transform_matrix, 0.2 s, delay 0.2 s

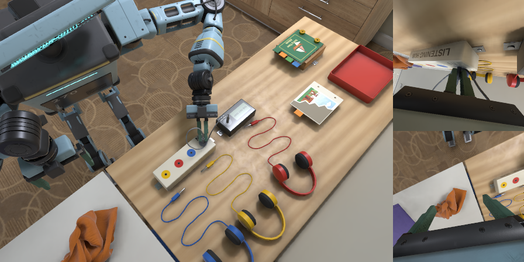R 472 -113 261, 0 0 -100, 0 100 0, 110. L 490 299 62, 71 -43 -56, 52 86 1, 10. Base. Camera 874 49 902, -43 25 -86, 54 84 -3
right matrix: -1.000 0.000 0.000 0.472 0.000 1.000 0.000 -0.113 0.000 0.000 -1.000 0.261; gripper: 0.110
left matrix: -0.473 0.518 0.713 0.490 0.295 0.855 -0.426 0.299 -0.830 0.009 -0.557 0.062; gripper: 0.010
base: 0.000 0.000 0.000

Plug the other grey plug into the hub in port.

right matrix: -0.983 0.181 -0.023 0.490 0.178 0.981 0.078 -0.084 0.036 0.073 -0.997 0.238; gripper: 0.071
left matrix: -0.473 0.518 0.712 0.491 0.296 0.855 -0.426 0.300 -0.830 0.009 -0.558 0.064; gripper: 0.022
